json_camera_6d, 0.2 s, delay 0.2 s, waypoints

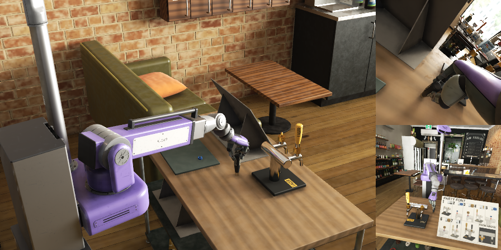R 215 136 1922, 3 89 46, 93 -20 32, 19, tips 14 29 122, 24 64 123, 6 62 122, -8 29 64, -17 31 56. Base. Camera 1886, -4 -89 -46
{"arm": {"position": [0.215, 0.136, 1.922], "rotation": [-0.373, -0.416, 0.829, 0.927, -0.198, 0.318], "gripper": 0.019, "thumb": [0.014, 0.029, 0.122], "index": [0.024, 0.064, 0.123], "middle": [0.006, 0.062, 0.122], "ring": [-0.008, 0.029, 0.064], "little": [-0.017, 0.031, 0.056]}, "base": [0.000, 0.000, 0.000]}

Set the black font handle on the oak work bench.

{"arm": {"position": [0.215, 0.143, 1.925], "rotation": [-0.365, -0.418, 0.832, 0.930, -0.195, 0.311], "gripper": 0.004, "thumb": [0.017, 0.041, 0.118], "index": [0.023, 0.055, 0.121], "middle": [0.007, 0.061, 0.121], "ring": [-0.008, 0.029, 0.062], "little": [-0.017, 0.031, 0.057]}, "base": [0.000, 0.000, 0.000]}
